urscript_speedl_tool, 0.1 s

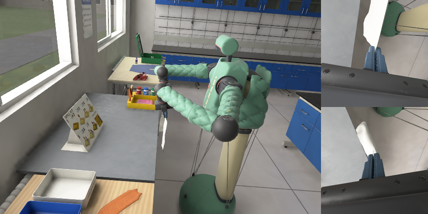R 91 670 1616, 19 94 -27, 98 -20 -2, 2. L 84 672 1337, 21 95 25, 98 -21 -2, 3. Base. Camera 978, 3 42 91, 100 -8 0

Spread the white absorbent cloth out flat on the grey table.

speedl(in_tool([0.102, -0.024, 0.147, 0.00, 0.00, 0.00]), a=5) # right
rq_move(255) # right
speedl(in_tool([0.030, -0.032, 0.187, 0.00, 0.00, 0.00]), a=5) # left
rq_move(254) # left
set_base([0.000, 0.000, 0.00])
